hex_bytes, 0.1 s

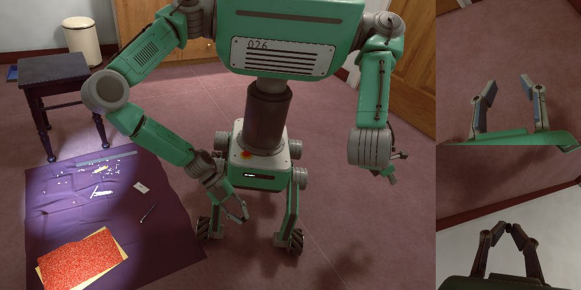R 116 738 554, 66 58 -47, 75 -57 34, 13. L 741 807 832, 64 74 18, 27 1 -96, 45. Base. Camera 1125, 3 63 78, 100 -5 0

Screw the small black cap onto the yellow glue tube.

800800800800800800E8F8058077FA7F27FC7F29CF7B17BA779
